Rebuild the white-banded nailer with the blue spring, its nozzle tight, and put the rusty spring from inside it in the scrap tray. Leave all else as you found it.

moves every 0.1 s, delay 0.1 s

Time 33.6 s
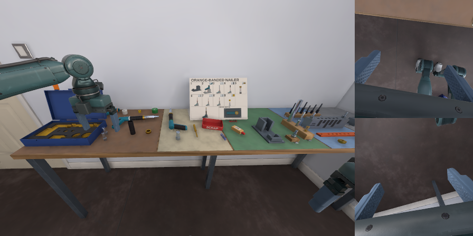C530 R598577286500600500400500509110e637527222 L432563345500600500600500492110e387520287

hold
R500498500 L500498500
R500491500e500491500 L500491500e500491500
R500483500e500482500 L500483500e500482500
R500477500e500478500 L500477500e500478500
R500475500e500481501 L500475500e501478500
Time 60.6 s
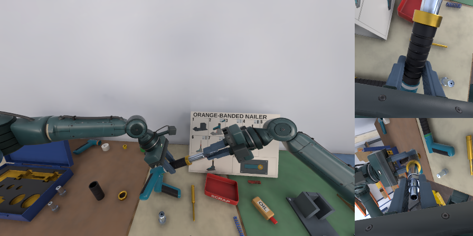C530 R527574326416553508553585495018e619575270 L500597329553585495491500400029e402538305

hold
hold
R499500500485509501511
R499500500470518502500
R500500499460525503500
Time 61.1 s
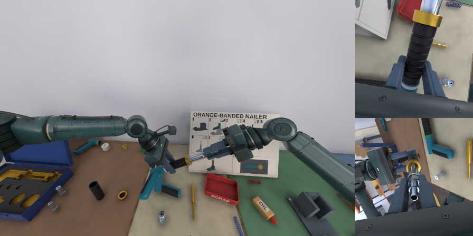C530 R527574326416553508551584479018e620575270 L500597329552585495491500400029e402537305

R500500499454530504500e505490500
R500500499451532504500
R500499500450532504500
R500500500450532504500
R500500500450532504500e505490500
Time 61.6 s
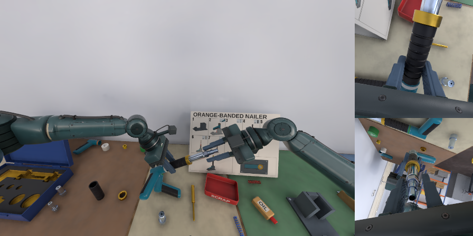C530 R527574325416553507510530405029e622570270 L500596329552585495491500400029e402537305

R500500500450532504500
R501499500450532504500
R501499500450532505500
R500500500450533504500e505489499
R500500500450533504500
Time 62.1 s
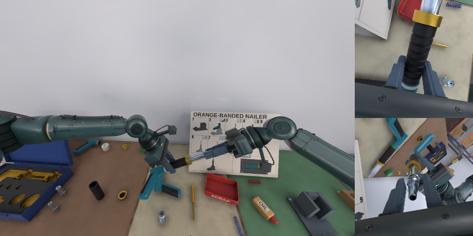C530 R527574326416553507457441431029e624565270 L500596329552585495491500400029e402537305

R500500499450532504500
R500500500450532505500
R500500500450532505500
R500500500451532504500e504487500
R500499500451532504500
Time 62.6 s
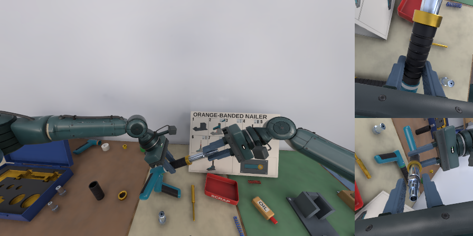C530 R527574326416553507452420536029e626560270 L500597329552585495491500400029e402537305

R501499499450532504500
R500500499450532504500
R500500500450533504500
R500500500450533504500
R500500500450532505500
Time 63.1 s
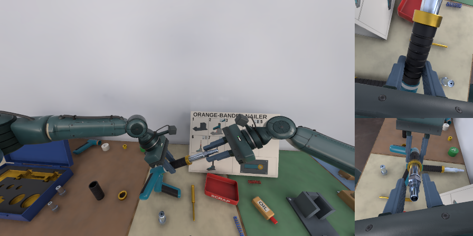C530 R527574326416554507502489599029e627555270 L500596329552585495491500400029e402537305

R500500500454530504500e502489500
R500499499471519502500
R500499499
hold
R500500500500500500500
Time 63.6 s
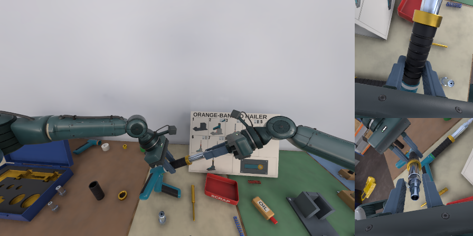C530 R527574326416554507534542584029e628552270 L500597329552585495491500400029e402537305

hold
hold
R500500500500500500471
hold
hold
hold
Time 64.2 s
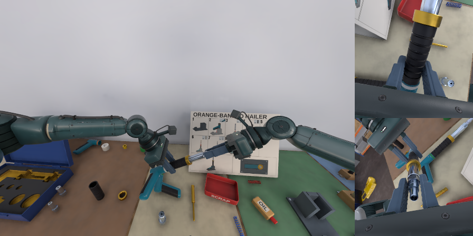C530 R527574326416554507534542584021e628552270 L500597329552585495491500400029e402537305

R500500499504498500500
R500500499521487499500
R500500499538475497500
R500500500546469496500
R500500499548468496500
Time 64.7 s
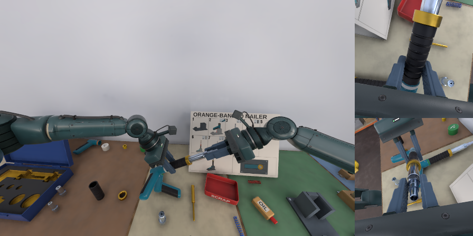C530 R527574326416554508506495600021e627555270 L500597329552585495491500400029e402537305

R500500499548468496500e498508500
R500500499548468496500
R500500499548468495500
R500500499548468495500
R500500499548467495500
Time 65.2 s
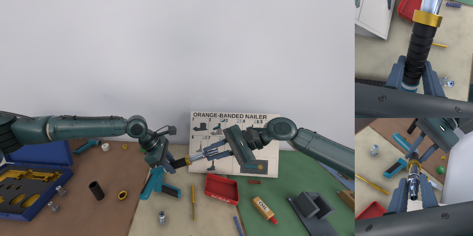C530 R528574326416553508456423546021e626561269 L500597329552585495491500400029e402538305

R500500499548467495500e497507502
R500500499548468495500
R500500499549468495500
R500500499549468496500
R500500499548469496500
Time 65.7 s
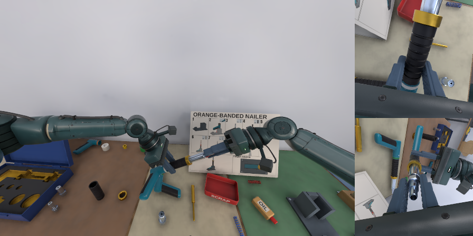C530 R528574326416553508453434442021e624565270 L500597329552585495491500400029e402537305

R500500499548469496500e497506501
R500500499548468495500
R499500499548468495500
R499500499548468496500
R500500499548468496500
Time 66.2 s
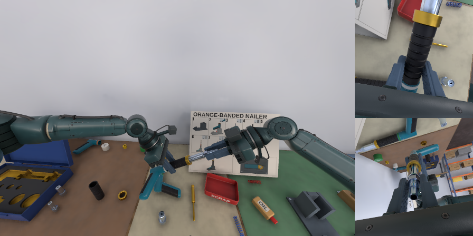C530 R528574326416554508500516401021e622570270 L500596329552585495491500400029e402537305

R500500499548467496500
R500500499548467496500e496506501
R499500499548468495500
R500500499548468495500
R500500499545470496500
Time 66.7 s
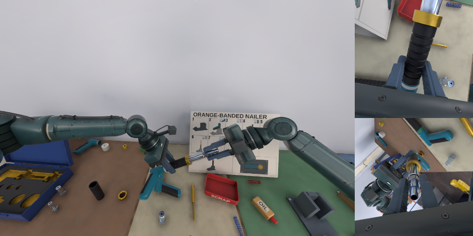C530 R528574326416553508548581467021e620574270 L500597329553585495491500400029e402538305

R500501499528481497500
R500500499510493499500
hold
R499500500
R499500500497501500510
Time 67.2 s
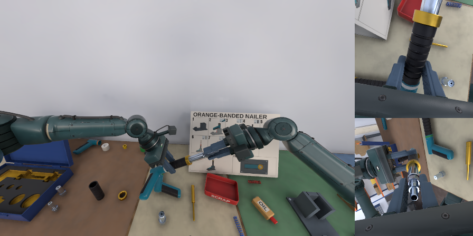C530 R528574326416553507553585496021e619576270 L500597329552585495491500400029e402537305

R500500500486509501508
R500500499473518502500
R500500499461525503500e505491500
R500500500453530504500
R501499501451532504500
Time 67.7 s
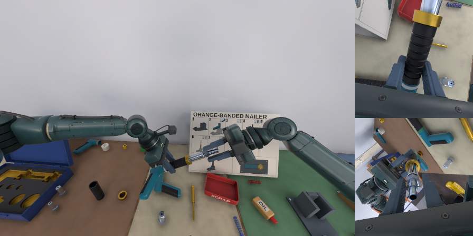C530 R528574325416553507537567435029e621573270 L500596329552585495491500400029e402537305

R500499500450532504500
R500500500450532504500
R500500500450532504500e506489499
R500500499450533504500
R500500499450533504500
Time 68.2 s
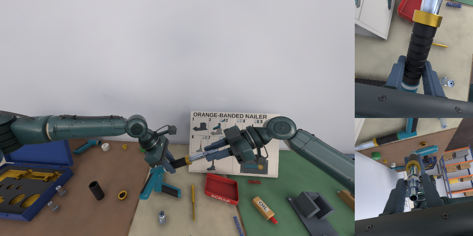C530 R528574326416554507481482403029e623568270 L500596329552585495491500400029e402537305

R500500500451532505500
R501500500450532505500
R501499500450532504500e504489500
R500500500450532504500
R500500500450532504500
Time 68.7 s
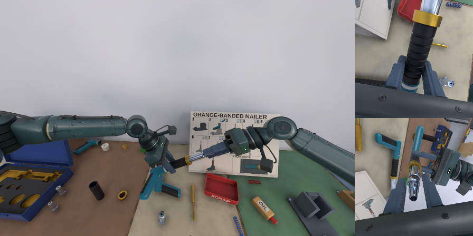C530 R528574326416554507446418481029e625563270 L500597329552585495491500400029e402537305

R500500499450532504500
R500499499451533504500e504488499
R500499499451533504500
R500500500450532505500
R500500500450532505500
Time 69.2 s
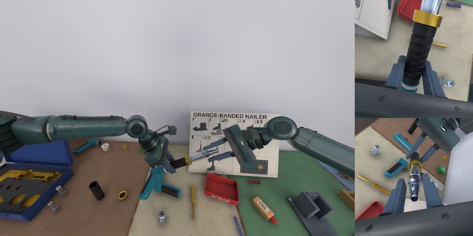C530 R528574325416553507473446580029e627558270 L500597329552585495491500400029e402537305

R500500500450532504500
R500500500450532504500e503488500
R500500500450533504500
R501500500454530504500
R500499499471519503500
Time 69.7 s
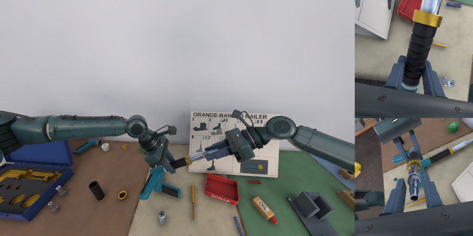C530 R528574326416553507529534590029e628553270 L500597329552585495491500400029e402537305

hold
hold
hold
R500500500500500500471
hold
hold
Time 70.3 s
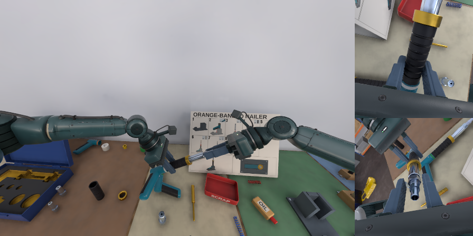C530 R528574326416553507534542584022e628552270 L500597329552585495491500400029e402537305

hold
R500500499511493499500
R500500499531480497500
R500500499544471496500
R500500500547468496500e498508501
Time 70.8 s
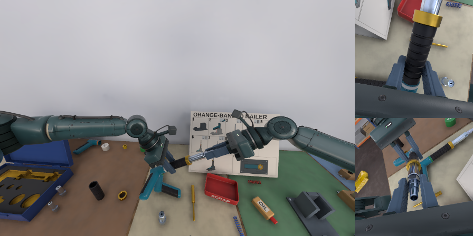C530 R528574326416554508517513598021e627555269 L500597329552585495491500400029e402537305

R500500499548468496500
R500500499548468496500
R500500499548468495500
R500500499548468495500
R500500499548468495500e497506502
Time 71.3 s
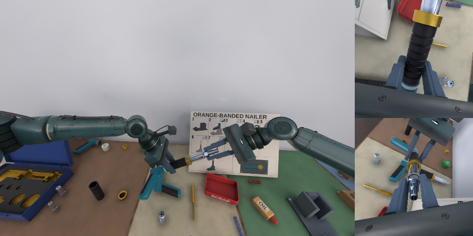C530 R528574326416553508463432563021e626560269 L500597329552585495491500400029e402538305

R500500499548468495500
R500500499548468495500
R500500499548468495500
R500500499548468495500
R500500499548468495500
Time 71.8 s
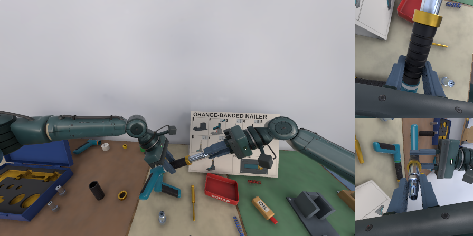C530 R528574326416553508448424461021e624565270 L500596329552585495491500400029e402537305

R500500500549468496500e496508501
R500500500548468496500
R500500499548468496500
R499500499548468496500
R499500499548468496500e497507500
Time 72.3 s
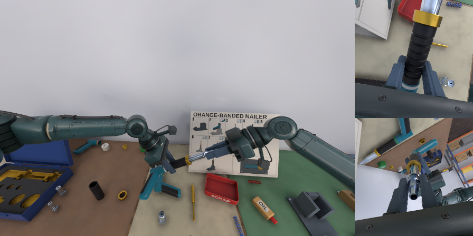C530 R528574326416553508489497401021e622570270 L500597329552585495491500400029e402537305

R500500499549468496500
R500500499549468496500
R500500499548468495500
R499500499548468495500
R499500499548468495500
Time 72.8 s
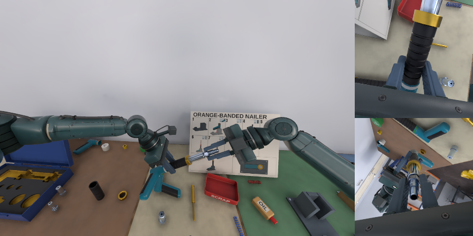C530 R528574326416553508542574447021e620574270 L500597329552585495491500400029e402538305

R500500499537475496500e497504501
R500501499518487498500
hold
hold
hold
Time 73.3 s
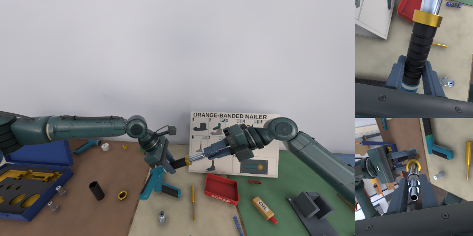C530 R528574326416553507553585496021e619576270 L500597329552585495491500400029e402538305

R500500500486509501510
R500500500471519502508
R500499500460526503500
R500499500453530504500e505490501
R500500500450532504500
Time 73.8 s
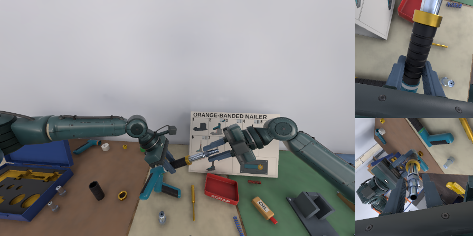C530 R528574326416553507537567435029e621573270 L500597329552585495491500400029e402537305

R500500500450532504500
R500500499451532504500
R501500499450532504500e506489499
R500500500450532505500
R500499500450532505500
